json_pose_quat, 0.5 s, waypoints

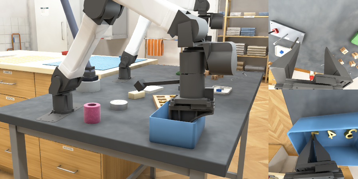R 438 -422 20, 6 -9 -99, 1 100 -9, 5. L 396 295 119, -1 -1 -100, 0 100 -1, 75. Camera 531 -1041 271, -29 93 -23, 95 30 1
{"right": {"position": [0.438, -0.422, 0.020], "rotation": [0.030, 0.005, 0.998, -0.046], "gripper": 0.005}, "left": {"position": [0.396, 0.295, 0.119], "rotation": [0.003, -0.001, -1.000, 0.003], "gripper": 0.075}}

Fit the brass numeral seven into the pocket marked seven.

{"right": {"position": [0.436, -0.420, 0.039], "gripper": 0.000}}
